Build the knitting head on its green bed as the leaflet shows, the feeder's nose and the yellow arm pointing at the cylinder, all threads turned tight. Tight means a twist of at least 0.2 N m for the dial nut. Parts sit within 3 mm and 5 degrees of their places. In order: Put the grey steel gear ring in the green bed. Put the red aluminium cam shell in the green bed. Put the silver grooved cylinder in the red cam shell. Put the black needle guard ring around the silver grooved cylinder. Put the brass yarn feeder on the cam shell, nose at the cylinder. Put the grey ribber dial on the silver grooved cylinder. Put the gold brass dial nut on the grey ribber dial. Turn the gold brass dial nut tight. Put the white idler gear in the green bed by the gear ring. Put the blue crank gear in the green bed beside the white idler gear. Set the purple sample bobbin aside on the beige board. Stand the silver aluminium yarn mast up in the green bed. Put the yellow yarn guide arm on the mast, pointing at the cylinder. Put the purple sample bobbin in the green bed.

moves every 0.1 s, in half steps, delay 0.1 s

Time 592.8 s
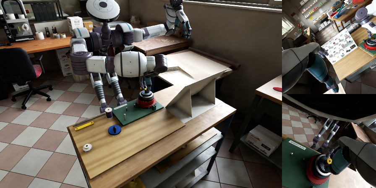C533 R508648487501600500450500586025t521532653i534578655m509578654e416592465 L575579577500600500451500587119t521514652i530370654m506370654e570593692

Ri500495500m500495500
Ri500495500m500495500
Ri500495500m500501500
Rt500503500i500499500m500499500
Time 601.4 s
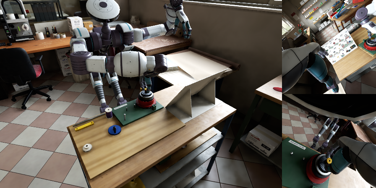C533 R508648487501600500450501587021t521533654i534575655m509575655e415591465 L575579577500600500451500587119t521514652i530370654m506370654e570593692

R500500500t500505499i500499499m500499499
R498500499500498500500t501509498i499498498m500498498
R500500500500506500500m500497499
R500500500500544500500e464498488
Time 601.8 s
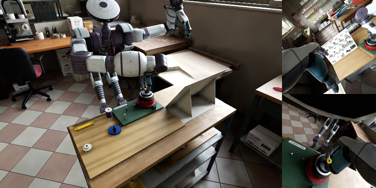C533 R508648487501600500450501586019t521535653i534574654m509574654e415591465 L575579577500600499451500587119t521514652i530370654m506370654e570593692

R500500500501586498500i499497500
R496498498501610498500m500497499e394494471
R496500498502614496500t501508499i499495499
R498498499502614496500t502509498m500496498e375478480
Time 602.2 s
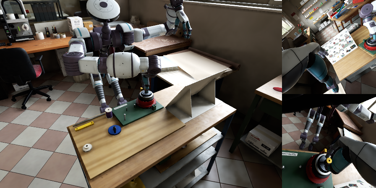C533 R508648487500600498507502600018t521536653i533574655m509575655e398590460 L575579577500600499451500587119t521514652i530370654m506370654e569592692

R498500499503614495500m500494497
R498498499503604495500m500494498e399452495
R496498498503592495500
R496498498501582494500e439430509
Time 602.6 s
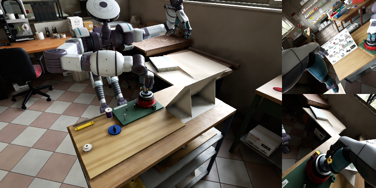C533 R508648487499600498573502568018t521536653i534574655m509575655e379581459 L575579577500600499451500587119t521514652i530370654m506370654e570593692

R497498501501572494500
R497498501500562496500e476420518
R497498501502558496500
R497498501501558498500
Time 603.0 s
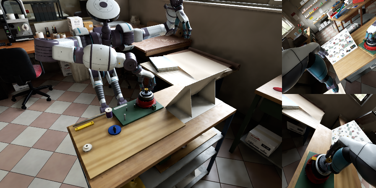C533 R508648487500600499597500525018t521537653i534574655m509576655e374565462 L575579577500600499451500587119t521514652i530370654m506370654e570593692

R497498501499558497500e507444519
R497498501498556499500e502482505
R497498501500556500500e498526490
R497498501501560498500e506558483
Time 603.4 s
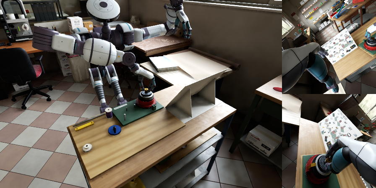C533 R508648487500600499599500485018t521537653i534575655m509576655e375561464 L575580577500600499451500587119t521514652i530370654m506370654e570593692

R497498501499574497500e523576480
R497498501498586499500
R499498502498598499500
R498498504498604499500e602486514
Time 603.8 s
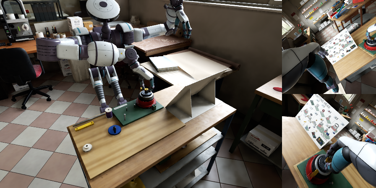C533 R508648487501600500578499437018t522537653i534575655m509576655e383571461 L575579576500600500451500587119t521514652i530370654m506370654e569592692

R498498504500610500500e615476522
R499498502499612502500e625464534
R499498502499614502500e625476535
R500498504498614504500e622468545
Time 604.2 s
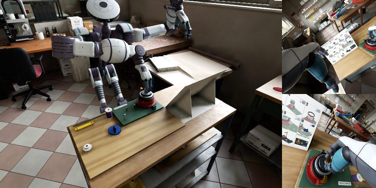C533 R508648486502600500512500401018t522537653i534575655m509575655e405567466 L575580577500600500451500587119t521514652i530370654m506370654e570593692

R498498504500614504500e612466549
R498498504500614504500e601440562
R500498504499584502500t500506499i499493498m499493497e572438555
R500496504499540502500
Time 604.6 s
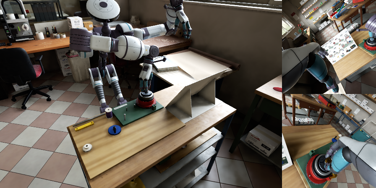C533 R508648486501600500437501422018t522537653i534575655m509575655e423557476 L575580576500600500451500587119t521514652i530370654m506370654e570593692

hold
hold
R499498502i499494498m500495498
Rt500503499i499498499m500498499
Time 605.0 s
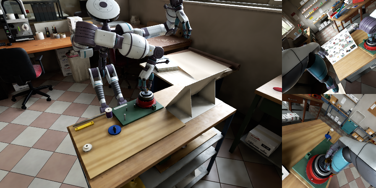C533 R508648486501600500431500428017t522536653i534574655m509574654e425556477 L575579576500600500451500587119t521514652i530370654m506370654e570593692

R499498502t500501500i500501500m500501500
R499498502499492502500t500499500i500501500
R499498502499456502500i500501500m500501500
R499500502498414499500t500499500i500501500m500501500e447476486
